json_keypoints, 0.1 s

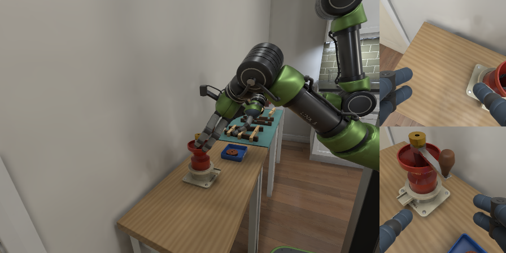R 427 -75 177, 70 42 -57, 59 -80 13, 70, tips 0 -44 145, 12 43 146, -12 43 147. L 456 204 249, 56 10 -82, 18 -98 0, 70, tips 0 44 146, 12 -43 147, -12 -43 147. Camera 314 666 462, 35 -87 -34, -94 -34 -8
{"right": {"points": [342.2, -126.0, 246.2, 400.2, -39.6, 171.4, 452.9, -111.3, 183.3], "thumb": [0.0, -43.9, 145.3], "index": [11.5, 42.9, 146.4], "middle": [-11.5, 42.9, 146.8]}, "left": {"points": [388.4, 191.6, 347.5, 464.1, 159.7, 249.2, 448.1, 248.2, 249.3], "thumb": [0.0, 44.2, 145.7], "index": [11.5, -42.7, 147.0], "middle": [-11.5, -43.0, 146.6]}}

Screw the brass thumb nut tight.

{"done": true}
